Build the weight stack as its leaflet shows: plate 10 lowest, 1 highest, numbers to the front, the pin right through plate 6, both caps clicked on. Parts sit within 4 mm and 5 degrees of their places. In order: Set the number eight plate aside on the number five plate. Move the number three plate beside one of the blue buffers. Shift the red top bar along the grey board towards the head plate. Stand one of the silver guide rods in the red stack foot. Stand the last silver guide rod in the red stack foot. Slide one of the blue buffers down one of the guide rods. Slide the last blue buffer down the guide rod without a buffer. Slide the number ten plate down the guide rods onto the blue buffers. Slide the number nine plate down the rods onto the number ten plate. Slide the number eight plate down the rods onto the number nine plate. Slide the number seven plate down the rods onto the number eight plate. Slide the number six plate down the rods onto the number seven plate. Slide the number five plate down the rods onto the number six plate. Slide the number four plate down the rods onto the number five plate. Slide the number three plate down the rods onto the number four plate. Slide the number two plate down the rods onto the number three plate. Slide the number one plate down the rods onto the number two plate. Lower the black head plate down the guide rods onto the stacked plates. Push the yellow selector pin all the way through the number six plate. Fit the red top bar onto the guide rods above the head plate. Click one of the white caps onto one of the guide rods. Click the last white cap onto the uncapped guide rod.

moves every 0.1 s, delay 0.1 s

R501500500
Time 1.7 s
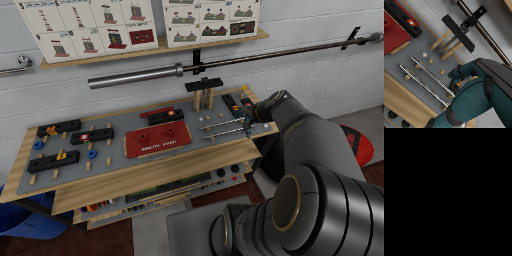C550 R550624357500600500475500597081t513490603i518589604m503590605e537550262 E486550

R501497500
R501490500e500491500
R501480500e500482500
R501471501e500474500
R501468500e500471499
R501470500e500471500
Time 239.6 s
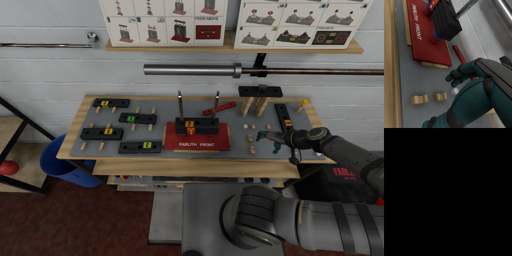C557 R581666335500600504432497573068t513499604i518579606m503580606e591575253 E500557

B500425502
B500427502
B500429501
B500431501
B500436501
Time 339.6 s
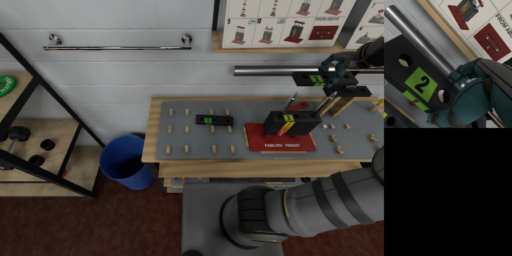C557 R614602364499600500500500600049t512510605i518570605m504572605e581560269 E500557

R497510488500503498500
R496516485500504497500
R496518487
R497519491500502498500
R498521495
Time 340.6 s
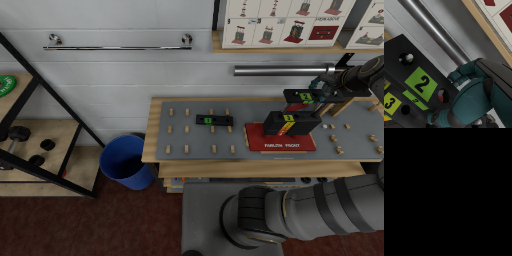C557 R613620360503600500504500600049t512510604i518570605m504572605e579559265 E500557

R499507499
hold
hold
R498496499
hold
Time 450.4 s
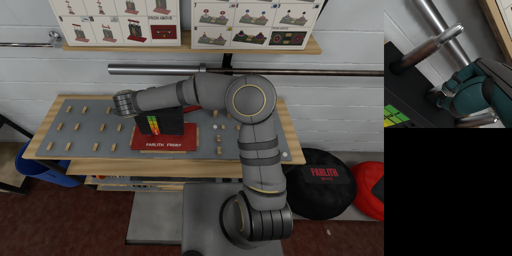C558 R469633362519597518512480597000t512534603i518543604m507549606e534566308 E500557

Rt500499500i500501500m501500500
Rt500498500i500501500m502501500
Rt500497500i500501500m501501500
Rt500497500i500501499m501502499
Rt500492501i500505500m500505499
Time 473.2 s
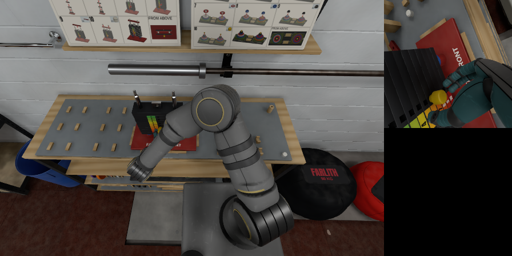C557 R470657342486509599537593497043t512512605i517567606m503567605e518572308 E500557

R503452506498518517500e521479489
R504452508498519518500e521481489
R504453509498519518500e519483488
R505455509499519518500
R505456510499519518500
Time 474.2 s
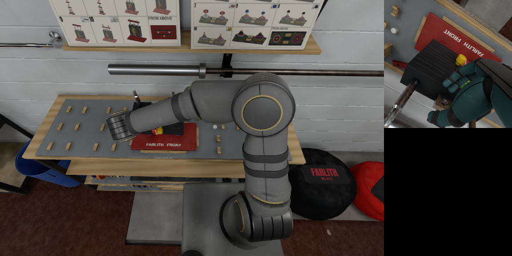C557 R474624349528519594485598485043t512512605i517567606m503567605e534557297 E500557

R511465514497519518500
R513466516497520518500
R515468517497520518500
R517472517498519517500
R518475518498518517500
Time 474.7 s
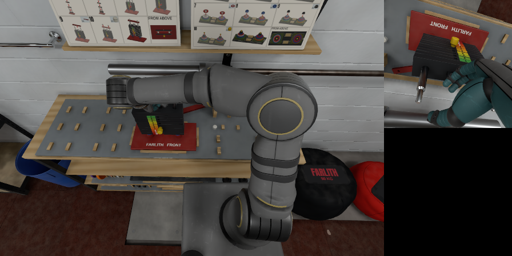C557 R478611354546531583459590489043t512512605i517567606m503567605e539555294 E500557

R519480518498517516500
R520484519498517515500
R521489520498517515500
R522493520498517515500
R523499520498517515500
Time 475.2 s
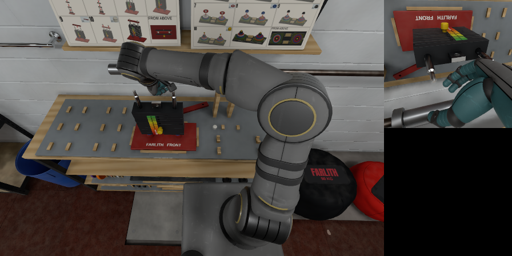C557 R485605361555544571440580497043t512512605i517567606m503567605e543554293 E500557

R523504520498518515500
R522509521498518515500
R521513521498519516500
R520517521498519517500
R520520520498520517500e510510515
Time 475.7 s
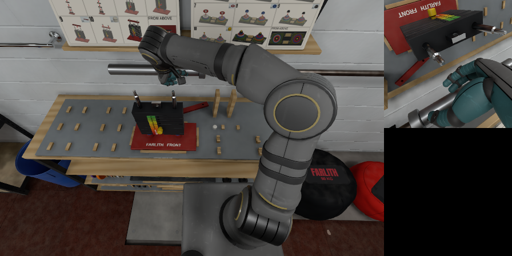C557 R493607370560559554425565513043t512512605i517567606m503567605e547555295 E500557

R518523519498520517500e510510516
R517525518498521517500e510511516
R515527518499520517500
R515528517499520517500
R514529517499520517500
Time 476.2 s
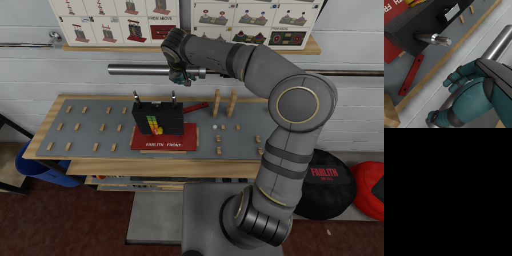C557 R500617377558574535419548533043t512512605i517567606m503567605e551558299 E500557

R513530516499521517500
R512531516499521517500
R512533516499520517500
R512534516499520517500
R512535516499520517500
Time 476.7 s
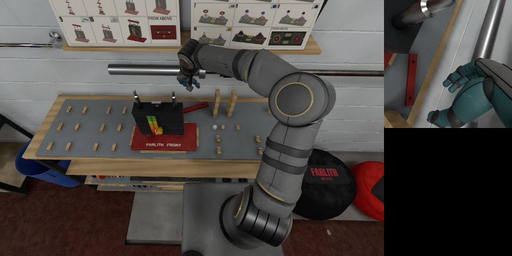C557 R504630384547586519422530555043t512512605i517567606m503567605e554562303 E500557

R512536516499520517500
R512538515499521517500
R512539515499521517500
R511541516500521517500
R511543517500520517500e502522519
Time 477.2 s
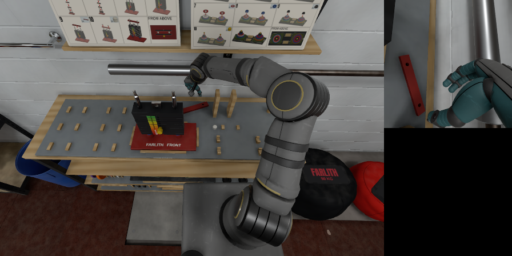C557 R507645390530595506435515575043t512512605i517567606m503567605e555567309 E500557

R511545517500520517500
R512545516500518516500
R511543515500516515500
R509538513500513512500
R508531511500511510500
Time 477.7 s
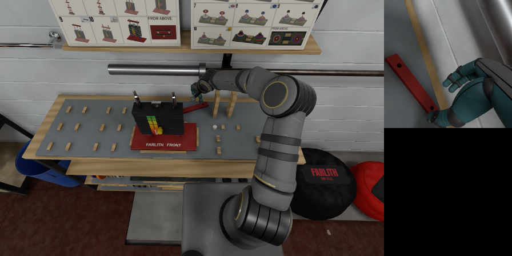C557 R510663397509600500455504589043t512512605i517567606m503567605e556575315 E500557

R505520507
hold
hold
hold
hold
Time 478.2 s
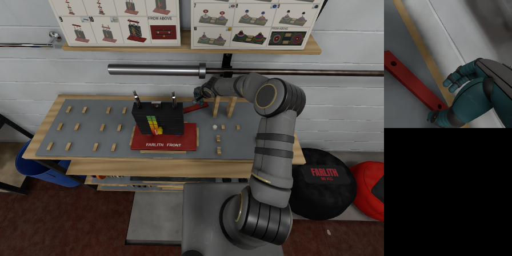C557 R512672400500600499464501593043t512512605i517567606m503567605e555580319 E500557

R496505502
R490512506
R483522512
R479529515501500500500
R480534515
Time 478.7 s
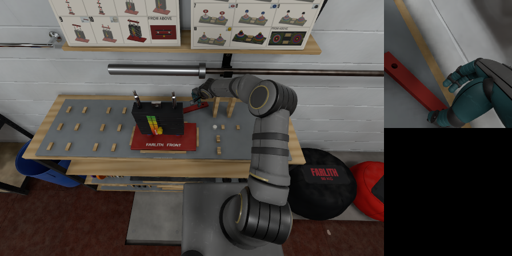C557 R509676402500600499464501593043t512512605i517567606m503567605e553583321 E500557

R483536513
R489534508501500501500
R494530505
R498525501
R499520500
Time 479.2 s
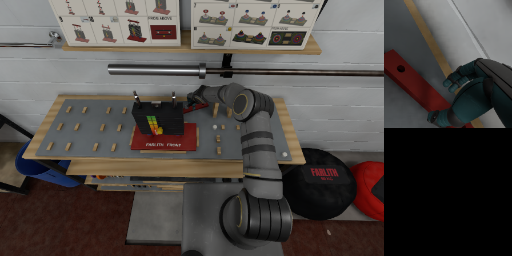C557 R503690407500600500464500593043t512512605i517567606m503567605e546595326 E500557

R500513499
hold
hold
hold
Rt500503500i500497500m500497500
Rt500505500i500495500m500495500
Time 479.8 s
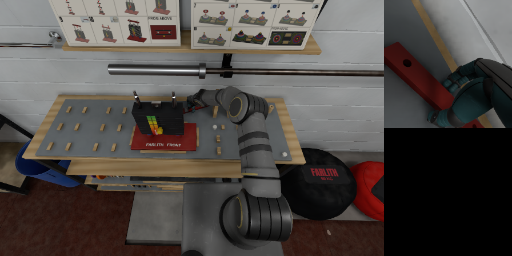C557 R502694407500600500464499593043t512512605i517567606m503567605e544599327 E500557

R502500499
Rt500505500i501494500m500495500
Rt500505500i501494500m500495500
Ri500493499m500495500
Rt500505499i500493499m500495500
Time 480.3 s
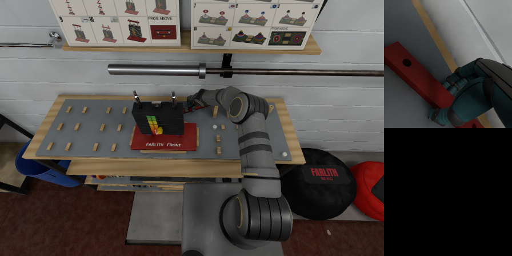C557 R503694407500600500464499593032t513515605i518560606m503560605e544599327 E500557

Rt500506500i500499500m500501500
Rt500506500
Rt500506500m500502500
R501500499t500503500i500498500m500499500
Rt501518496i499488497m500494499
Rt503532488i499479492m500489496
Rt505541480i499473488m500486494
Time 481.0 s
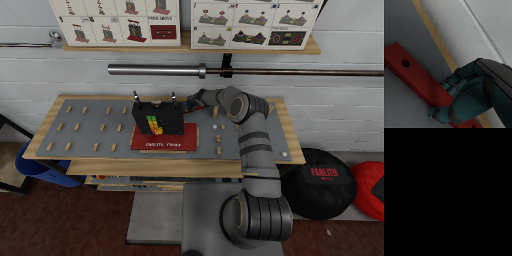C557 R503694407500600500464500593027t513518605i518557606m503558605e544599327 E500557

Rm501488495
Rt505540480i499473488m501487495
hold
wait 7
R501495499
R501491499
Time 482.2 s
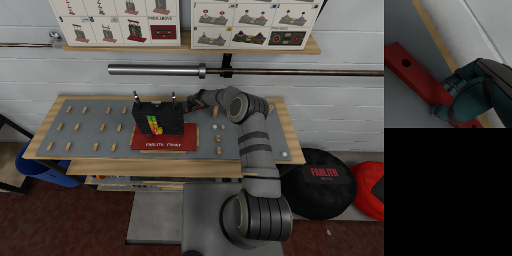C557 R503694407500600500464499593023t513520604i518556605m504556605e544599327 E500557

R501485499
R501477499
R501469496
R502460493499500500500e511478494
R503452486498500501500e516471490
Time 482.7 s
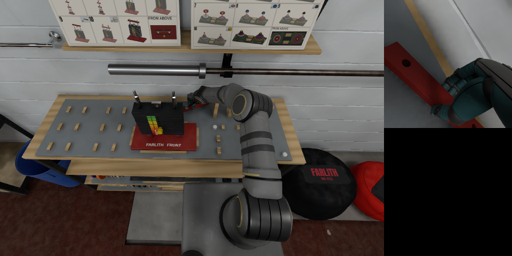C558 R503688406500600501464499593024t513520604i518556605m504557605e545596326 E500557

R504444481497499501500e522467486
R504438475495498502500
R504433471493497502500
R504431468492498502500
R503431467491501502500
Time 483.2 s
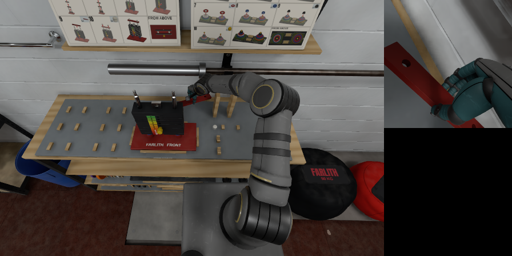C558 R504667399498600495462504593024t513520604i518556606m504557605e553582320 E500557

R502431466491505501500
R501432465492510501500
R499432464494514499500e495461465
R497432464496516498500e488462462
R493432464498518497500
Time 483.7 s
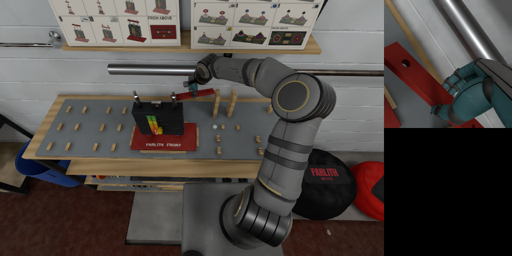C558 R504642386496599486472512595023t513521604i518556606m504557605e558566307 E500557

R489434465500518497500
R482437467503517497500t505539481i499472487m500485494
R477443470504515497500
R469450475506512498500
R463457479506508498500
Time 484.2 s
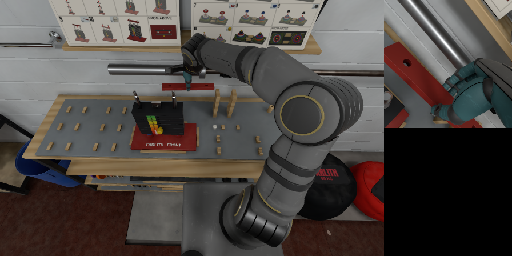C557 R498619374497599489494511599023t513520604i517556605m503557605e550553290 E500557

R455464483507505498500
R449469486506504498500
R447474487506503498500
R450478487
R458484487503501500500
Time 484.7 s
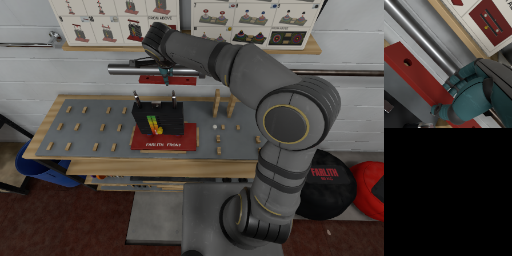C557 R480607368500600497501503600023t513520604i516556605m502556605e542552288 E500557

R468490488502501500500
R480494491
R490496494501500500500
Rt503539481i500472487
R501497498
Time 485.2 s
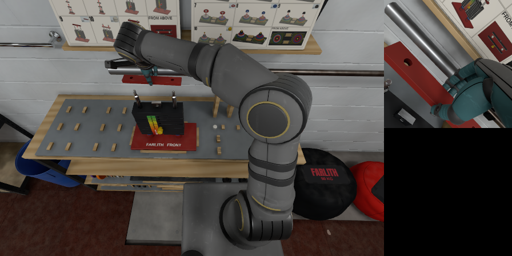C557 R469604365500600499502501600023t513520604i516556605m502556605e536554292 E500557

hold
hold
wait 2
R503497498
hold
hold
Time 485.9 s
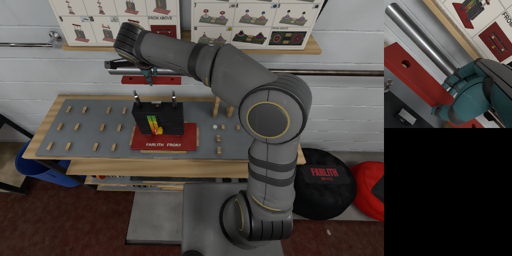C557 R469604365500600499502501600023t512520604i518556606m503557605e536554292 E500557

R502496498
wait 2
R502505494
R501513490500501499500e500502504
R501517488
R501516490
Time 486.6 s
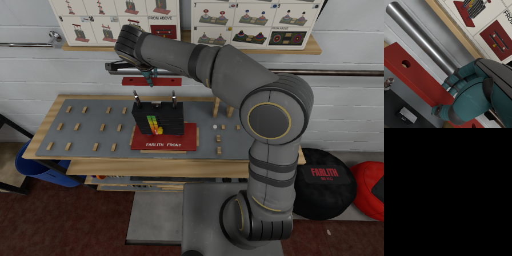C557 R469606364500600499502501600023t512520604i518556606m503557605e536554292 E500557

R501514493
R502512496
hold
hold
hold
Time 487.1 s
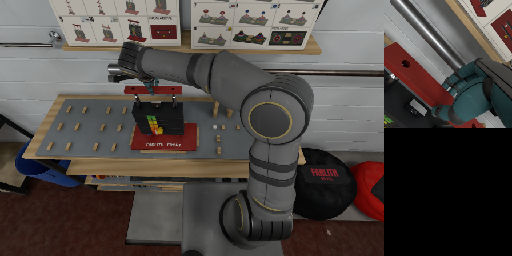C557 R469613362501600499503501600023t512520604i518556605m503557605e537554292 E500557

hold
R501497498
R501498498
R501502498
R502507499t506539481m501485492
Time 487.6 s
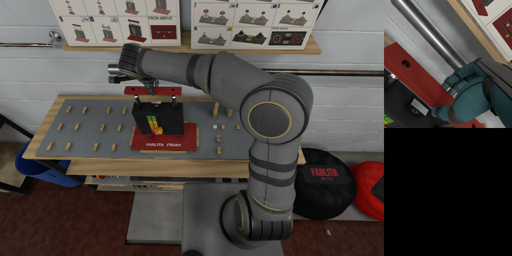C557 R469613362501600499503501600023t512520604i518556606m503557605e537554292 E500557

R502511499
R502512499
R502508498
hold
hold
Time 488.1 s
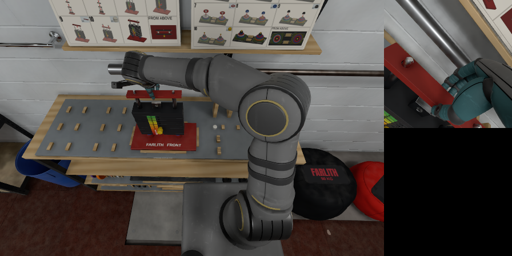C557 R469618362501600499503501600023t512520604i518556605m503557605e536555293 E500557

hold
R502498498t503530489i499478492m501489496
Rt501511498i499492498m500496499
Rt500499500i499501500m500501500
Ri499502500
Rt500499500i500502500m500502500
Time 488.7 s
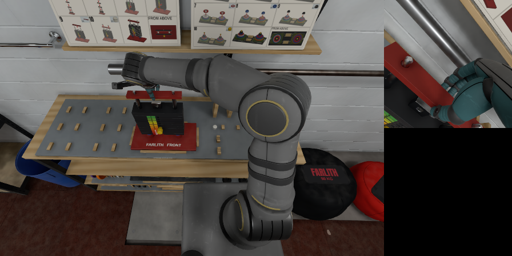C557 R469618362501600499503501600027t512518605i518557606m503558605e536555293 E500557

Rt500499500i500502500m500502500
Rt500494500i500505500m500505500
R501499499t500491499i499510499m500511500
Rt500493499i499508499m500509500
Rt500497500m501504500
Ri500501500
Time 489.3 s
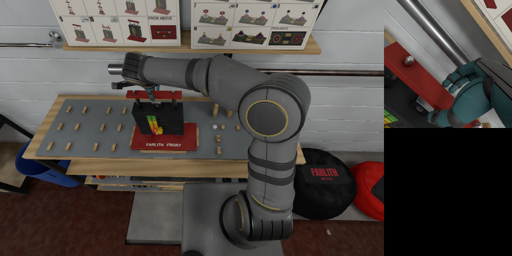C557 R469618362501600499503501600044t512511604i518567605m503568605e536555293 E500557

hold
Rt500501500m500499500
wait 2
R502489497
R502481494
R502476487
R502478481
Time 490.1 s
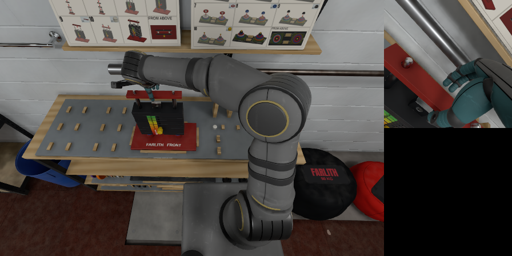C557 R469618362501600499503501600044t512511604i518568605m504568605e536554292 E500557

R502482480
R504487483500501500500
R509490495
R514491509500500500500
R522493523
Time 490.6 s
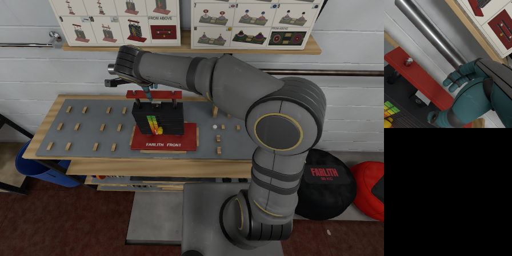C557 R469610356501600499503501600044t512511604i518568605m504568605e537551286 E500557

R530494532500498500500
R541497536500497498500
R549500535500495497500e515503509
R554506530500494495500
R556513525500493495500
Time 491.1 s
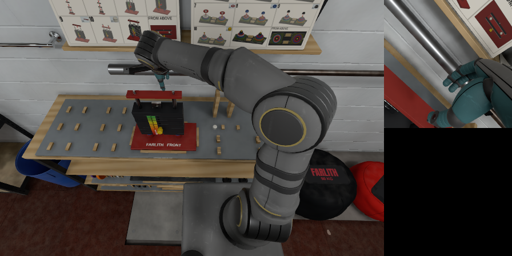C557 R481609368502600499501501600044t512511604i518568605m504568605e541552288 E500557

R555523518500492494500
R554532513500492493500
R551543508501492493500
R547552504501491492500
R543559501502491492500
